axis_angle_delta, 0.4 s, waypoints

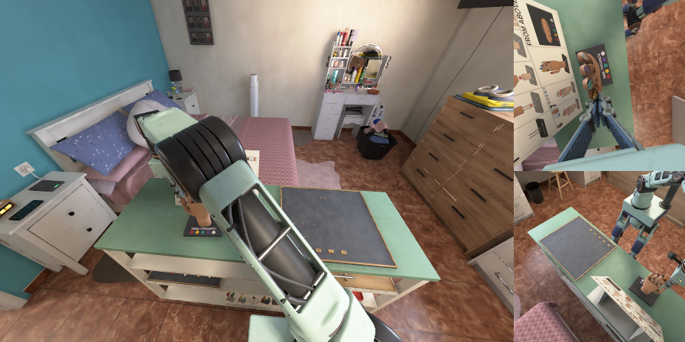R 438 470 1048, 1 0 -100, -100 -7 -1, 1. Base. Camera 4 142 1544, 76 6 -65, 8 -100 0

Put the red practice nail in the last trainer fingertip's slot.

position: 0.0 0.0 -1.4; rotation: 0.64 -0.77 0.02 0.1; gripper: 0.0
base: 0.0 0.0 0.0
